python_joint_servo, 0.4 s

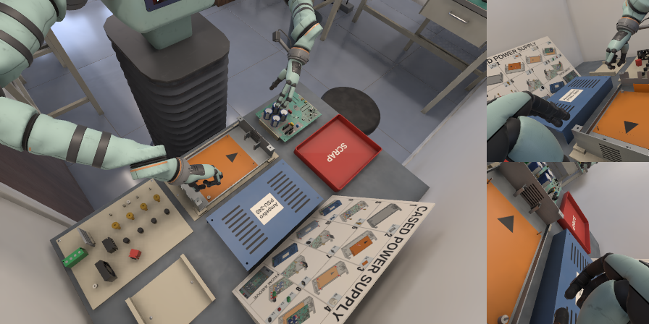R joints 61 69 -86 102 98 -19 -33, 475 -211 97, 26 2 -97, 33 94 11, 6, tips 14 26 90, 15 53 92, 5 36 62. L joints 15 51 -27 122 82 -56 31, 381 123 153, -12 -49 -86, -83 53 -19, 80, tips 13 7 104, 18 -84 106, 3 -86 105. Torso joints 322. Base. Camera 699 -352 731, -31 37 -88, 65 75 8
right.servo_j([1.072, 1.213, -1.499, 1.786, 1.708, -0.328, -0.583])
right.gripper.move(0.006)
right.move_thumb(0.014, 0.026, 0.090)
right.move_index(0.015, 0.053, 0.092)
right.move_middle(0.005, 0.036, 0.062)
left.servo_j([0.265, 0.883, -0.467, 2.137, 1.426, -0.975, 0.549])
left.gripper.move(0.080)
left.move_thumb(0.013, 0.007, 0.104)
left.move_index(0.018, -0.084, 0.106)
left.move_middle(0.003, -0.086, 0.105)
torso.move(0.322)
base.move(0.000, 0.000, 0.000)

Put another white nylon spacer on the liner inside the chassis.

right.servo_j([1.014, 1.373, -1.506, 1.790, 1.492, -0.243, -0.283])
right.gripper.move(0.010)
right.move_thumb(0.014, 0.023, 0.090)
right.move_index(0.014, 0.056, 0.092)
left.servo_j([0.265, 0.883, -0.467, 2.136, 1.427, -0.974, 0.548])
left.move_thumb(0.013, 0.007, 0.105)
left.move_index(0.018, -0.086, 0.106)
